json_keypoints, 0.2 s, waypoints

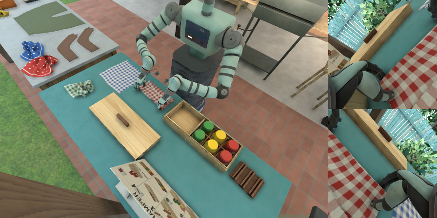R 520 -116 792, -1 0 -100, 100 -3 -1, 39, tips 13 14 104, 18 65 105, 4 66 105. L 532 104 792, -1 0 -100, -100 3 1, 39, tips 13 -13 104, 18 -65 105, 4 -65 105. Base. Camera 999 469 1646, -45 -33 -83, -67 74 7
{"right": {"points": [521.1, -115.6, 912.4, 490.3, -114.8, 792.7, 549.6, -116.8, 792.2], "thumb": [12.8, 13.6, 104.3], "index": [17.7, 65.2, 105.4], "middle": [3.5, 65.8, 105.2]}, "left": {"points": [533.9, 103.7, 912.3, 502.6, 105.0, 792.7, 561.9, 103.2, 791.9], "thumb": [12.9, -13.2, 104.2], "index": [18.0, -65.3, 105.1], "middle": [3.7, -65.0, 105.0]}, "base": [0.0, 0.0, 0.000]}

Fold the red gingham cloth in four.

{"right": {"points": [518.3, -115.6, 911.0, 494.9, -115.2, 791.2, 539.0, -116.6, 790.7], "thumb": [13.2, 24.8, 102.8], "index": [17.8, 57.4, 104.4], "middle": [3.5, 62.2, 104.2]}, "left": {"points": [530.9, 103.9, 909.8, 507.3, 105.0, 790.2, 550.4, 103.6, 789.5], "thumb": [13.3, -25.0, 102.7], "index": [18.0, -57.7, 104.6], "middle": [3.7, -61.0, 104.5]}, "base": [-0.1, -0.1, 0.000]}
